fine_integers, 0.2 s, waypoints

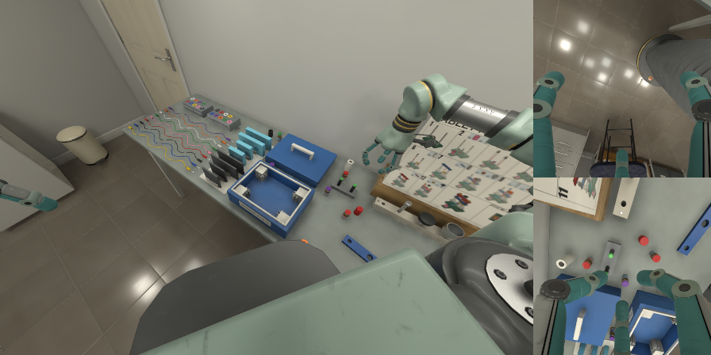R 379 -519 234, 0 0 -100, -38 92 0, 42, tips 0 -29 147, 25 14 147, -25 15 147. L 330 330 450, 0 0 -100, 0 -100 0, 142, tips 0 82 147, 71 -41 147, -71 -41 147. Base. Camera 98 -24 682, 59 -20 -78, -31 -95 0
37925,-51870,23358,6111,-30800,-56,4191,0,-2878,14704,2521,1450,14704,-2505,1462,14704,32971,32957,45050,31412,43,-49,14210,0,8200,14657,7109,-4106,14653,-7109,-4104,14653,0,0,0

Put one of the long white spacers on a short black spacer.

37814,-51943,23350,6101,-30810,-55,4168,0,-2875,14709,2506,1453,14709,-2493,1464,14709,32878,32895,45097,31424,29,-42,14210,0,8202,14656,7109,-4106,14653,-7109,-4104,14653,986,790,1022
